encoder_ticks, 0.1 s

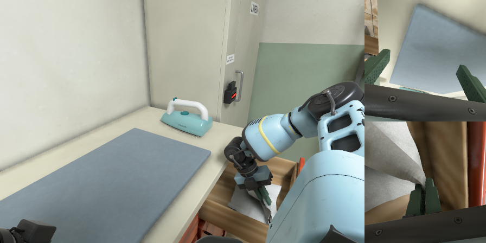R joints 38 103 -53 93 -82 81 82, 176 -652 795, -58 -1 -82, -82 -1 58, 4. L joints 109 6 -74 102 -106 74 -164, 435 -153 982, 13 -55 -83, 98 22 1, 110. Torso joints 387. Head -59 25. Camera 169 -79 1323, 47 -78 -42, -86 -52 0
2476,3220,1440,3111,1115,2973,2985,4,3283,2117,1208,3210,837,2887,181,110,387,1377,2329

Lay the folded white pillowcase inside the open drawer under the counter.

2483,3229,1423,3124,1118,2916,2980,0,3283,2116,1208,3209,837,2887,181,110,387,1378,2329
